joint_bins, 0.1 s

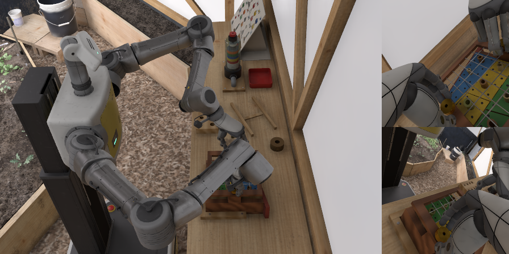R joints 78 71 -68 104 131 -76 -70, 563 -236 140, 1 0 -100, -44 90 0, 30, tips 15 28 134, 25 74 135, 7 74 135, -11 44 71. L joints 97 40 -91 126 53 -73 99, 562 -49 140, -1 -1 -100, -96 28 1, 30, tips 15 -28 134, 25 -74 135, 7 -74 135, -11 -44 71. Torso joints 647. Base. Camera 517 -1117 1268, -7 73 -69, 100 3 -7

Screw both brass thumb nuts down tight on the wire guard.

134 120 123 121 130 111 103 74 128 128 128 128 128 128 128 128 128 128 128 129 131 120 130 123 141 109 158 72 128 128 128 128 128 128 128 128 128 128 128 128 128 128 128 128
